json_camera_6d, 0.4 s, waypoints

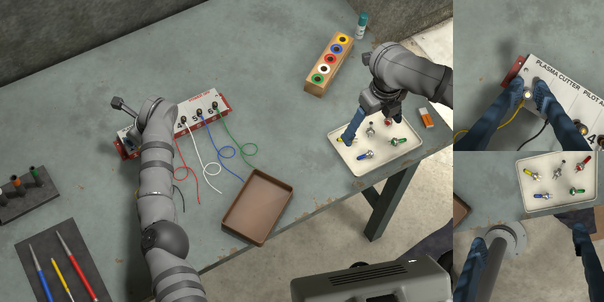R 344 -56 1614, 0 48 88, 89 -40 21, 124. L -247 -34 1804, -36 19 91, 61 -69 38, 15. Camera 1624, 0 -48 -88
{"right": {"position": [0.344, -0.056, 1.614], "rotation": [-0.452, -0.781, 0.430, 0.892, -0.398, 0.214], "gripper": 0.124}, "left": {"position": [-0.247, -0.034, 1.804], "rotation": [-0.708, -0.694, -0.132, 0.609, -0.694, 0.383], "gripper": 0.015}}

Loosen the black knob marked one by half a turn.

{"right": {"position": [0.344, -0.055, 1.614], "rotation": [-0.452, -0.781, 0.430, 0.892, -0.398, 0.214], "gripper": 0.124}, "left": {"position": [-0.246, -0.035, 1.804], "rotation": [-0.709, -0.693, -0.133, 0.610, -0.697, 0.377], "gripper": 0.030}}
